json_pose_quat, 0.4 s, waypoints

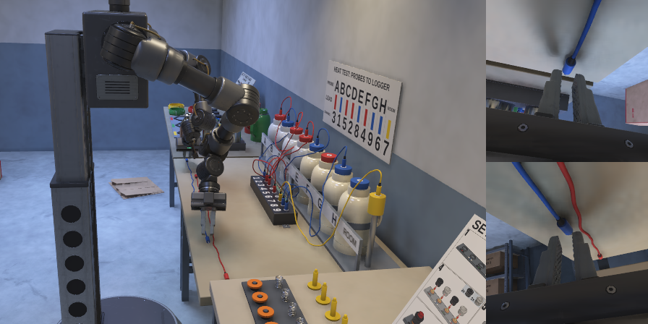R 308 -264 793, -10 -65 -76, 99 -16 0, 15. L 313 525 792, -1 66 -76, -100 -1 0, 15. Base. Camera 118 -1598 1460, 20 93 -31, 98 -20 5
{"right": {"position": [0.308, -0.264, 0.793], "rotation": [0.227, 0.712, 0.609, -0.265], "gripper": 0.015}, "left": {"position": [0.313, 0.525, 0.792], "rotation": [0.245, -0.665, 0.659, 0.250], "gripper": 0.015}, "base": [0.000, 0.000, 0.000]}

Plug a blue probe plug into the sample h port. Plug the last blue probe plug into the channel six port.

{"right": {"position": [0.308, -0.263, 0.778], "rotation": [0.227, 0.712, 0.610, -0.265]}, "left": {"position": [0.313, 0.525, 0.776], "rotation": [0.244, -0.666, 0.659, 0.249]}}
